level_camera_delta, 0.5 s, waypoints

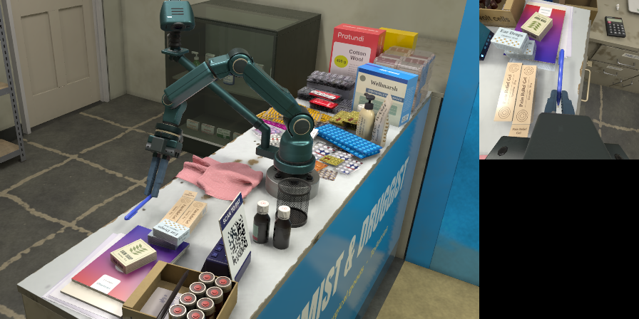R -192 673 1107, -22 83 -52, -92 0 38, 9. Camera 1627, 2 46 89, 100 -4 0

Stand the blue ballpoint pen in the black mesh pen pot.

R627405486503546450497
